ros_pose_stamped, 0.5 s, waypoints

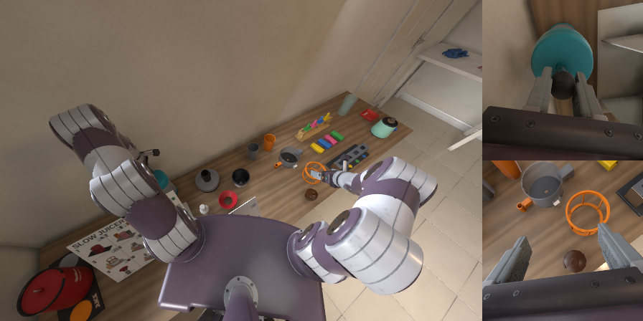R 434 -357 254, 63 11 -77, 18 -98 0, 94. L 337 493 253, 0 0 -100, -94 -34 0, 31. Base. Camera 11 8 953, 54 6 -84, 10 -99 0
right_pose: {position: {x: 0.4335, y: -0.3568, z: 0.2539}, orientation: {x: -0.937, y: -0.085, z: -0.338, w: 0.030}}
right_gripper: {position: 0.0940}
left_pose: {position: {x: 0.3367, y: 0.4930, z: 0.2534}, orientation: {x: -0.818, y: 0.576, z: -0.002, w: 0.001}}
left_gripper: {position: 0.0312}
base: {forward: 0.0000, left: 0.0000, turn_left: 0.000}

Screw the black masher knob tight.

right_pose: {position: {x: 0.4335, y: -0.3569, z: 0.2539}, orientation: {x: -0.937, y: -0.085, z: -0.339, w: 0.030}}
left_pose: {position: {x: 0.3371, y: 0.4925, z: 0.2505}, orientation: {x: -0.400, y: 0.917, z: -0.003, w: 0.003}}
left_gripper: {position: 0.0213}
base: {forward: 0.0000, left: -0.0001, turn_left: 0.000}
